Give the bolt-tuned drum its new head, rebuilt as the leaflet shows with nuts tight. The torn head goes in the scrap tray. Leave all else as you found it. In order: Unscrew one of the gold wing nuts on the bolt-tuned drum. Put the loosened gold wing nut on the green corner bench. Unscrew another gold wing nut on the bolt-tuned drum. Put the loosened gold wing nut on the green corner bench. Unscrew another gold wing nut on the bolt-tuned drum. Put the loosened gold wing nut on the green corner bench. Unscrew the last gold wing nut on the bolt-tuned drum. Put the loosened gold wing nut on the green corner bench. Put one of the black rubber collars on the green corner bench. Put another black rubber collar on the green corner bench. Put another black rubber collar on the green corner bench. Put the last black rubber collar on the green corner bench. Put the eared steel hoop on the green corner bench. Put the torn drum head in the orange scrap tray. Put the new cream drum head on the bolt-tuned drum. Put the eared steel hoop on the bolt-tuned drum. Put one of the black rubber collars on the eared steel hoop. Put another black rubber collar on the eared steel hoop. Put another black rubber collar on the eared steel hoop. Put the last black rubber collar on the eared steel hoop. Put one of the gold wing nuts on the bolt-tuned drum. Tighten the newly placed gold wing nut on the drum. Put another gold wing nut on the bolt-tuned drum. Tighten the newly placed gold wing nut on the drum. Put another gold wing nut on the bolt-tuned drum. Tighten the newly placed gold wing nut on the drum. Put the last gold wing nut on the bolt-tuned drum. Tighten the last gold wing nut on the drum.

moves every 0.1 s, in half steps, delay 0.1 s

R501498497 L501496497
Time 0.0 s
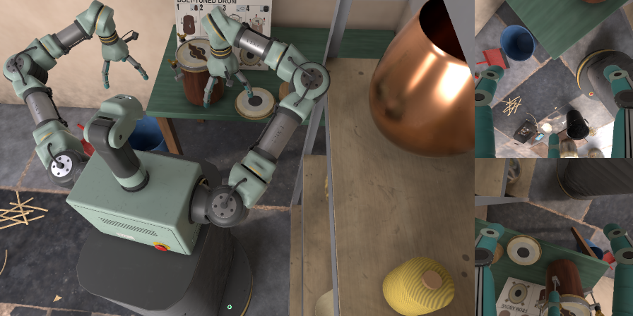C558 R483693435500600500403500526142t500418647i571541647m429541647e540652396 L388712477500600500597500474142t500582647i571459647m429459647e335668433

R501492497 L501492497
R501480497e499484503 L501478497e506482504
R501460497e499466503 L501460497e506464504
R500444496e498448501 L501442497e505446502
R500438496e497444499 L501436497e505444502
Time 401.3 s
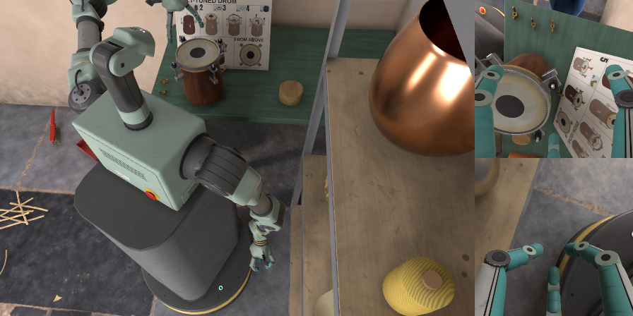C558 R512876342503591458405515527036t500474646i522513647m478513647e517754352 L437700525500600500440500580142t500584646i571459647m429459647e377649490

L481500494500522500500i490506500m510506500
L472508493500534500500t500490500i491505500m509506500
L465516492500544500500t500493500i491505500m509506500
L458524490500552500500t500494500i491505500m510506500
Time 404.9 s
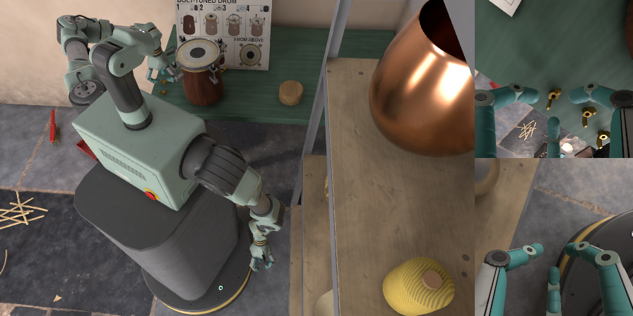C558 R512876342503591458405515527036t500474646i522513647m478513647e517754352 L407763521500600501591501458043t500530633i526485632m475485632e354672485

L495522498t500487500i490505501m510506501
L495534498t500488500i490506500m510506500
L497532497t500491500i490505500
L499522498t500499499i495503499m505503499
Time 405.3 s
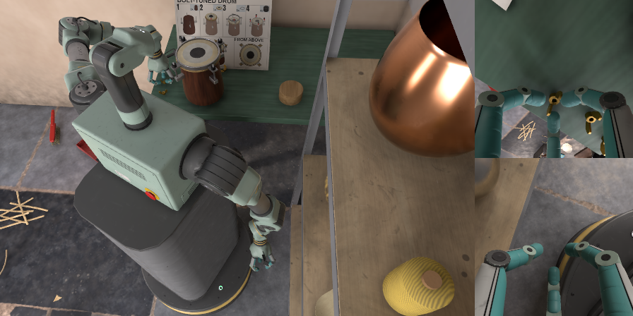C558 R512876342503591458405515527036t500474646i522513647m478513647e517754352 L406768521500600500591500458019t500516633i516491633m484491633e355675485

Lt500499500i496502500m504503500
Lt500502500i499501499m501501500
Lt500499499i496502498m502501498
Lt500499498i495503497m503501497
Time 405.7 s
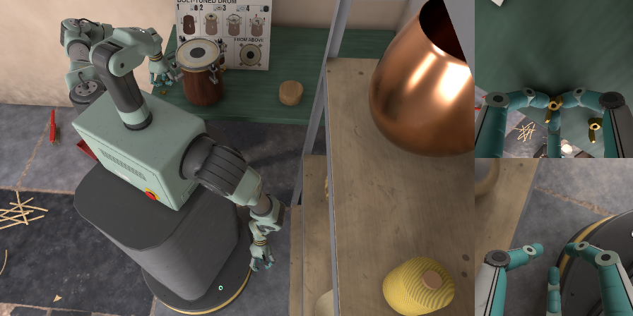C558 R512876342503591458405515527036t500474646i522513647m478513647e517754352 L406769521500600500591500458015t500516632i513492633m487493632e355676485

L499496498t500497498i494503497m504502497
L499490498
L499482498
L501472497
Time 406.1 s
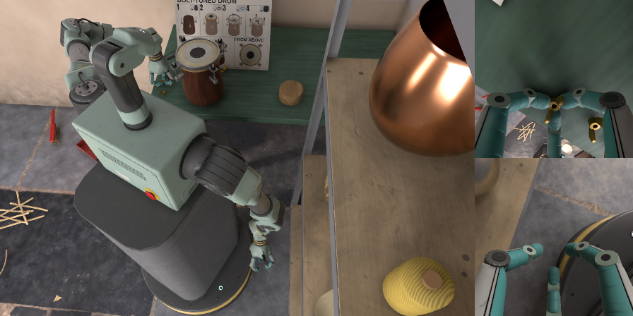C558 R512876342503591458405515527036t500474646i522513647m478513647e517754352 L406768521500600500591500458012t500515631i512493632m488494631e355675485

L501470497i496503497
L501476497
hold
hold
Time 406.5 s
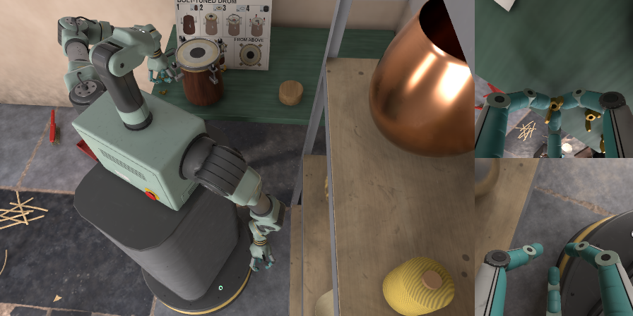C558 R512876342503591458405515527036t500474646i522513647m478513647e517754352 L406765521500600500591500458012t500515632i512493632m488494631e354673485

hold
L501474497500464500500t500497499i495504497m504500499
L501450497500428500500t500495498i493505495m506502497e493480498
L501426497500394500500i492506495e487472494
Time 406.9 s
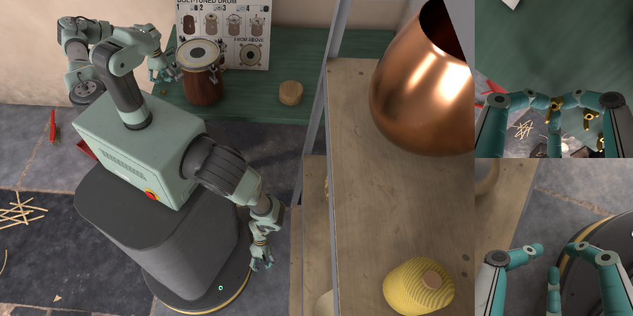C558 R512876342503591458405515527036t500474646i522513647m478513647e517754352 L406762521500600500597500475011t500515632i512493632m489494631e353672485

L503420497500382500500t500495497i491506494m506502496e485472495
L506416498500374500500i491506493m506502496e490474495
L508416499500372500500t500495496i491507493
L508414499500370500500
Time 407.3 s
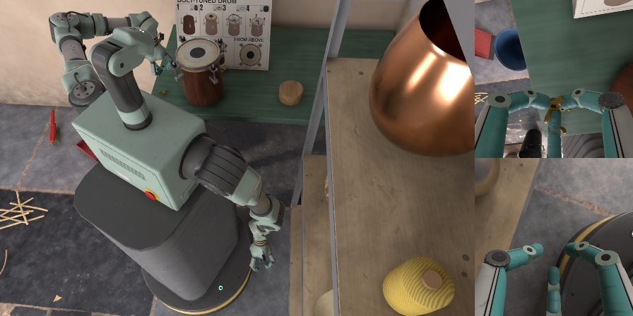C558 R512876342503591458405515527036t500474646i522513647m478513647e517754352 L407748521501600500589499546010t500514631i511493632m490495630e351667483

L512416498498372501500t500495497
L516416498498372501500
L520416501499372503500
L522418502501370502500
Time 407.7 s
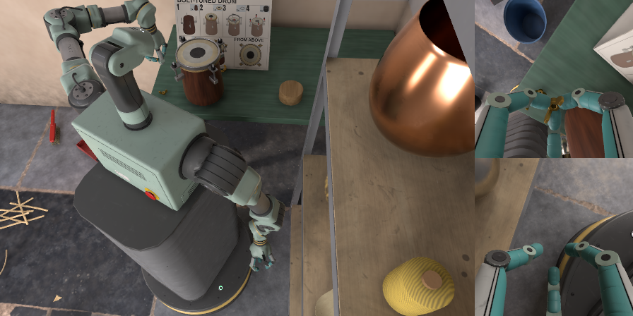C558 R512876342503591458405515527036t500474646i522513647m478513647e517754352 L409734521500600500531500595010t500514631i511493632m490495630e350664483

L527418503501370502500
L530422502500372500500
L537424501500372500500e535472513
L541428502500372500500
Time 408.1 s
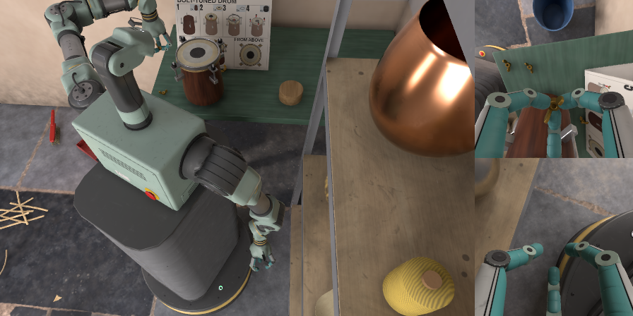C558 R512876342503591458405515527036t500474646i522513647m478513647e517754352 L414720522500600500455500589010t500514631i511493632m490495630e354660485

L546430504500370500500
L553432506500372500500
L558436506500372500500
L562444507500372500500
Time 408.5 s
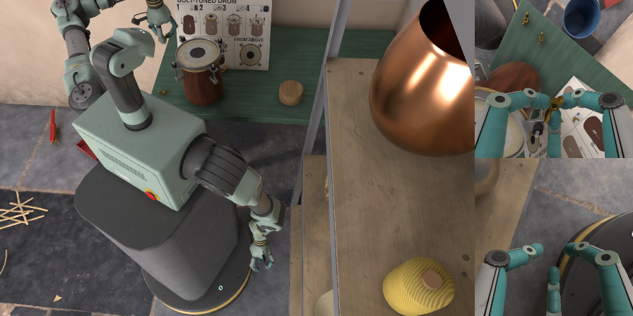C558 R512876342503591458405515527036t500474646i522513647m478513647e518754352 L423709523500600500405500532010t500514631i511493632m490495630e362656487

L564450506500372500500
L567468507500372500500
L562488507500378500500m506501497
L546514502500398500500
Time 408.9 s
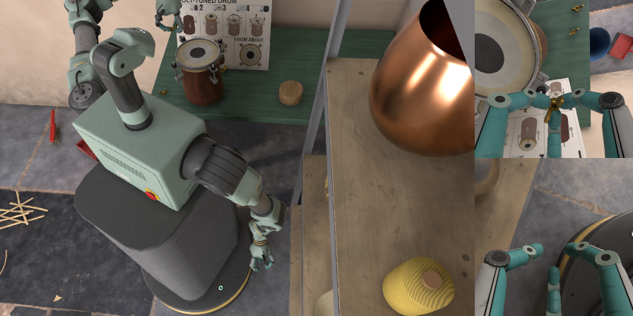C558 R512876342503591458405515527036t500474646i522513647m478513647e518754352 L434703525500600500410500457010t500514631i511493632m490495630e374655491

L523530500500424500500
L508526497502456499500
hold
L499500498
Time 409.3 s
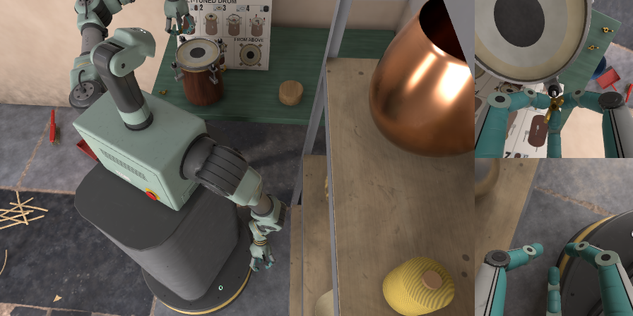C558 R512876342503591458405515527036t500474646i522513647m478513647e518754352 L437707525500600500430500429010t500514631i512493632m490495630e376659492

hold
hold
L501504497
L501510497499500498500
L500516496
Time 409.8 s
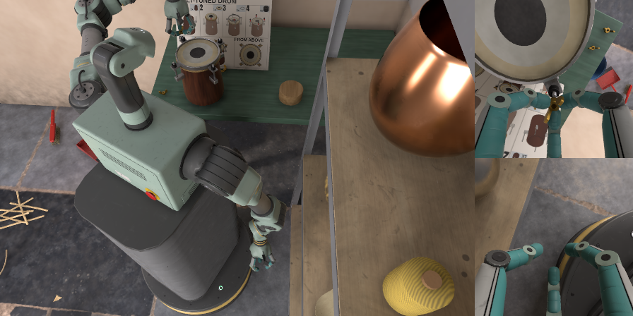C558 R512876342503591458405515527036t500474646i522513647m478513647e518754352 L437708526500600500430500429010t500514631i512493632m490495630e376659492

L499514496
L499512496
L499508498i491507492m506500498
L501504497
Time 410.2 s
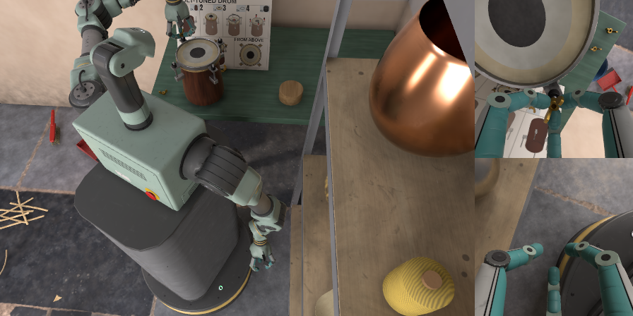C558 R512876342503591458405515527036t500474646i522513647m478513647e518754352 L437711526501600500430500429010t500514631i512493632m490495630e376661492

hold
hold
hold
L501500497498508501500
L501502497500522500500
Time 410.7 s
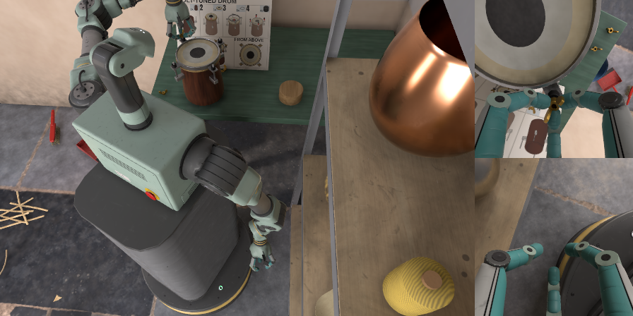C558 R512876342503591458405515527036t500474646i522513647m478513647e518754352 L437711526501600500430501429010t500514631i512493632m490495631e376662492

L501502497500562500500i491507493m504500498
L503498497500600500500
L503498497501630502500
L503498497501640502500
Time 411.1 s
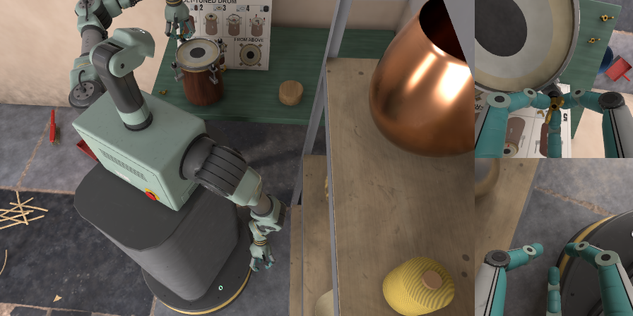C558 R512876342503591458405515527036t500474646i522513647m478513647e518754352 L437712525501600499408500462010t500514631i511493632m489495631e376659492

L500498496502642499500m506500497
L500498496500642500500
L500498496500640500500
L500500496500640500500
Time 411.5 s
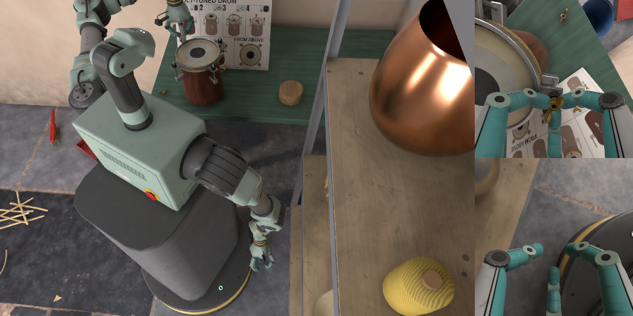C558 R512876342503591458405515527036t500474646i522513647m478513647e518754352 L438712525500600499410500544010t500514631i511493632m489495631e376656491

L499500496502640499500
L499498496502642499500
L499498496502642499500
L499500496500642500500
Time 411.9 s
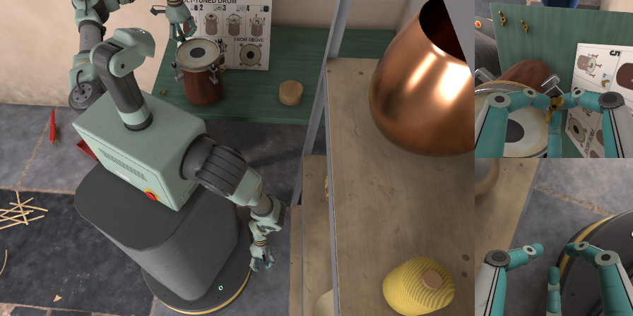C558 R512876342503591458405515527036t500474646i522513647m478513647e518754352 L438712525499600500474500597010t500514631i511493632m489495631e376653491

L497500499500642500500
L497500499500642500500
L497500499500640500500
L497500499502640499500
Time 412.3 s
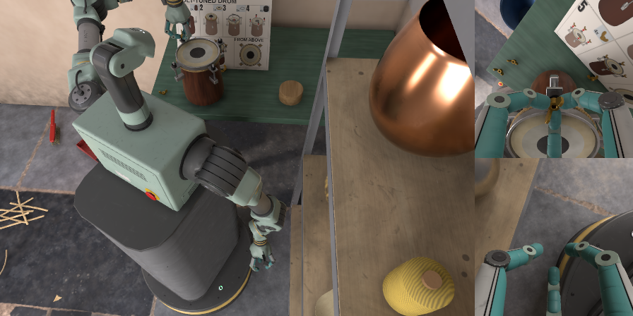C558 R512876342503591458405515527036t500474646i522513647m478513647e518754352 L437712525499600500556500583010t500514631i511493632m489495631e376650490

L497500499500640500500
L498500501499642498500m507499497
L498500501500642500500
L498500501499642498500
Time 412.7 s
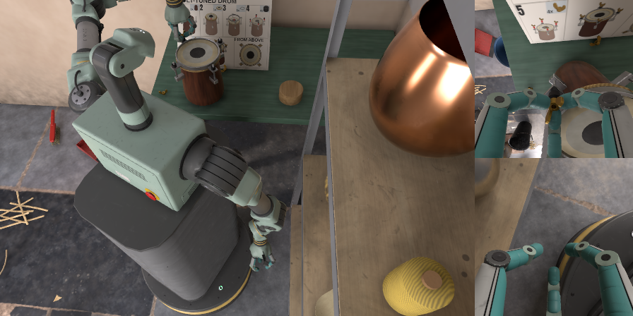C558 R512876342503591458405515527036t500474646i522513647m478513647e518754352 L437712525500600500599500513010t500514631i511492632m489495631e376648490

L498500501500642500500
L501500502500640500500
L501500502500640500500
L501500502500640500500
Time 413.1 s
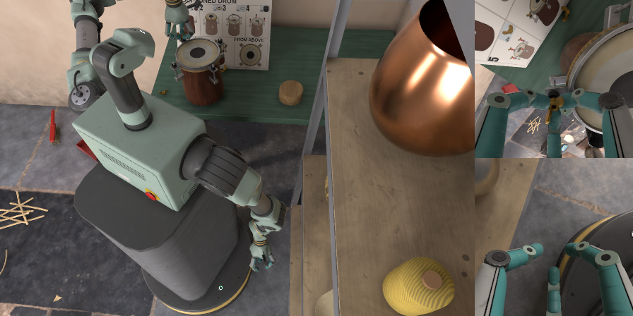C558 R512876342503591458405515527036t500474646i522513647m478513647e518754352 L437712525500600501575500434010t500514631i511492632m489495631e376647489

L501500502500642500500
L503500501500634500500i492508494m507499497
L502500499500594500500
L502500499498548501500
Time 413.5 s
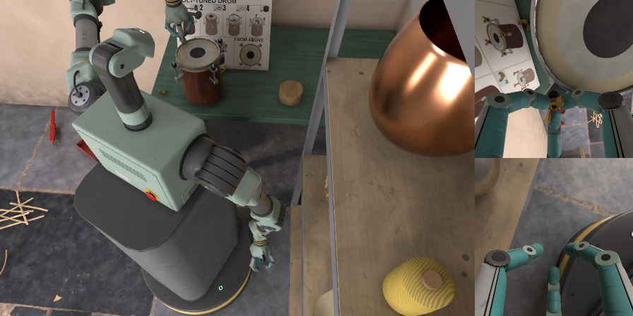C558 R512876342503591458405515527036t500474646i522513647m478513647e518754352 L437712525501600500503500400010t500514631i511493632m489495631e376645489

hold
hold
hold
L501500497500498500500t500497498i494506496m505499498
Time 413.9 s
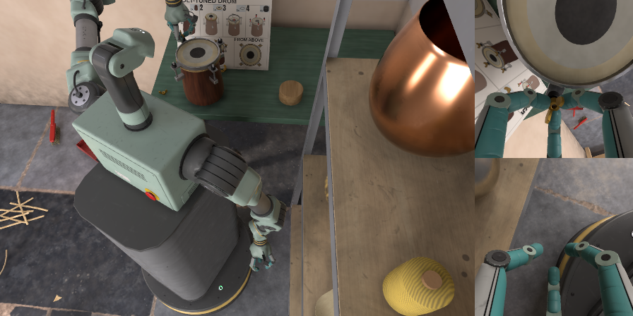C558 R512876342503591458405515527036t500474646i522513647m478513647e518754352 L437712525501600500490500400010t500514631i511493632m489495631e377645489

L503500497500494500500t500499499i498502498m502500499
L503500497500492500500t500501500i501500500m499500500
L505500496501482502500t500502500i502499500m498499500
L505498496501444502500t500503500i503498500m497498500
L504498494501400502500t500505500i504498500m496497500
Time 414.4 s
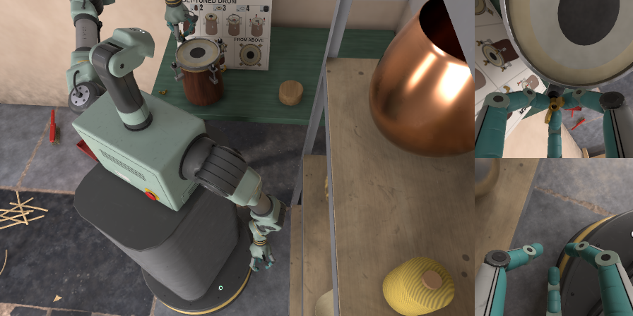C558 R512876342503591458405515527036t500474646i522513647m478513647e518754352 L437712525501600500497500400013t500516631i513492632m488495631e377645489

L503496497500368500500t500514503i511494501m487491501
L503496497500356500500t500517502i511494501m485490502
L501496497500354500500t500516501m490493502
L499496496500354500500t500504500m496497501
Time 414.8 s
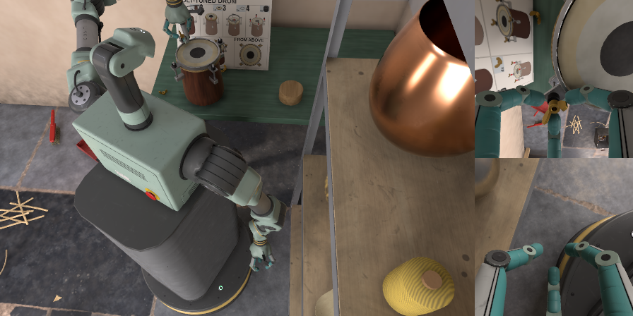C558 R512876342503591458405515527036t500474646i522513647m478513647e518754352 L438712525500600500566500425041t500531633i523487632m476486632e377647490

L499496496502354499500t500497499i502499500e503506503
L499498496502356499500
L499498498500356500500t500497500
L499498498500356500500
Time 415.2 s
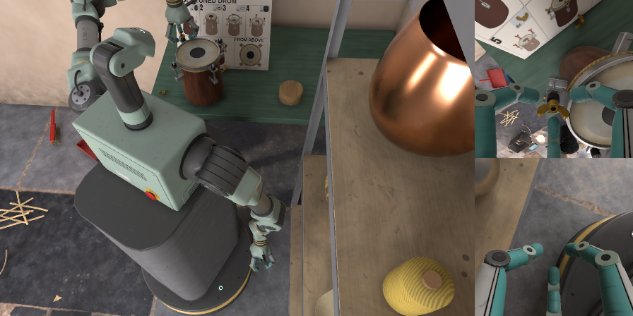C558 R512876342503591458405515527036t500474646i522513647m478513647e518754352 L438712525500600501600500503044t500531632i525485633m474485633e376648490

L501496497500354500500
L501496497500356500500
L500498496500356500500
L499498498500356500500
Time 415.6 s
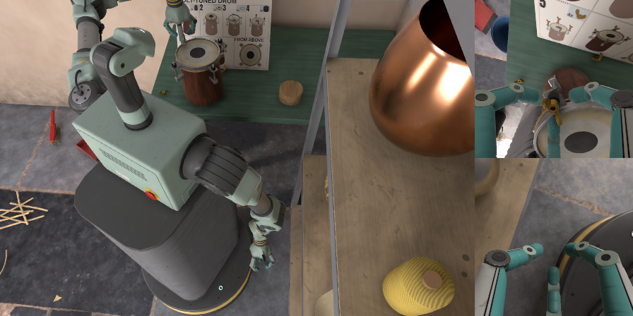C558 R512876342503591458405515527036t500474646i522513647m478513647e518754352 L438712525500600500562500578044t500530633i526485633m474485633e376651490

L499498498500356500500
L499498498500356500500
L499496498500356500500
L500496496500356500500
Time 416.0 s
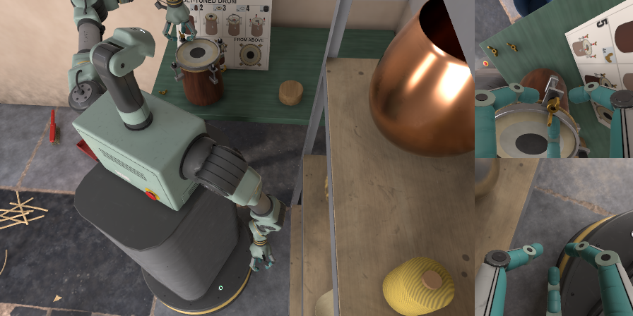C558 R512876342503591458405515527036t500474646i522513647m478513647e518754352 L437712525500600500480500598044t500530633i526485633m474485633e376653491

L500496496500356500500
L500498496500356500500
L499498498500354500500
L499498498500354500500
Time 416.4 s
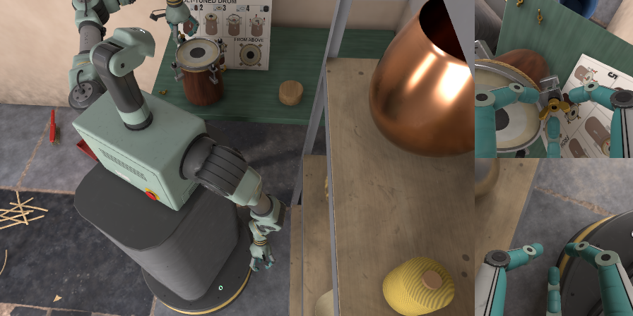C558 R512876342503591458405515527036t500474646i522513647m478513647e518754352 L438712525500600500412500548044t500530633i526485633m474485633e376657491

L499498498500356500500
L499496498500364500500
L499496498500404500500
hold
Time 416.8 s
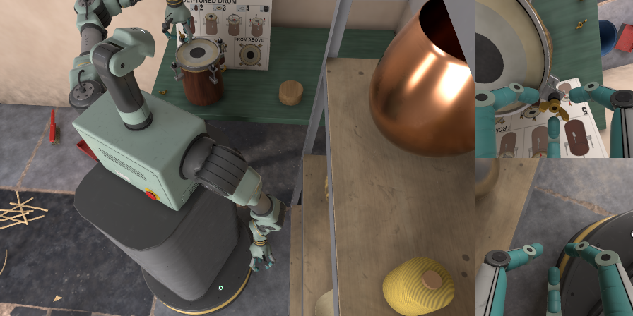C558 R512876342503591458405515527036t500474646i522513647m478513647e518754352 L437712525500600499406500466044t500530633i526485633m474485633e376660492

L499498498500486500500
L500498496
hold
hold
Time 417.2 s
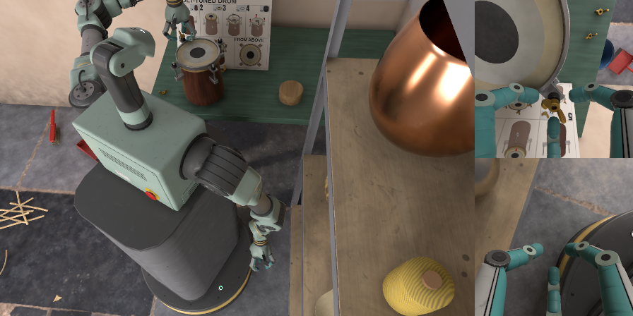C558 R512876342503591458405515527036t500474646i522513647m478513647e518754352 L437712525500600499411500454044t500530633i526485633m474485633e376660492

L502492499500488500500t500494500i496502500m504502500
L504490500500476500500t500486500i490506500m511506500
L504490500502466499500i490506500m511506500
L502494499502472499500t500490500i489506500m511507500
